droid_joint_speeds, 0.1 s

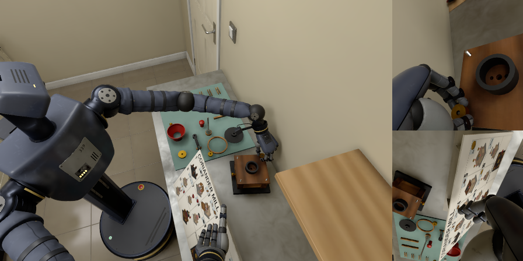R joints 89 14 -61 49 -72 97 -62, 622 7 375, -24 94 -24, 1 -25 -97, 96, tips 15 -12 123, 21 106 124, 4 106 125, -13 107 122, -28 104 102. L joints 57 41 -38 50 78 -66 -44, 679 400 112, 1 0 -100, -82 58 -1, 13, tips 21 -32 124, 24 -58 124, 6 -61 125, -10 -43 56, -22 -42 51. Torso joints 761. Base. Camera 660 -136 1019, -29 50 -82, 91 41 -7

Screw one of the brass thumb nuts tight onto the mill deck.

[0.00, 0.00, 0.00, 0.00, 0.00, 0.00, 0.00, 0.00, 0.000, 0.000, 0.000, 0.000, 0.000, 0.000, 0.000, 0.000, 0.000, 0.000, 0.000, 0.000, 0.000, 0.000, 0.000, 0.00, 0.00, 0.00, 0.00, 0.00, 0.00, 0.00, 1.00, 0.000, 0.000, 0.000, 0.000, 0.000, 0.000, 0.000, 0.000, 0.000, 0.000, 0.000, 0.000, 0.000, 0.000, 0.000, 0.000, 0.000, 0.000, 0.00]
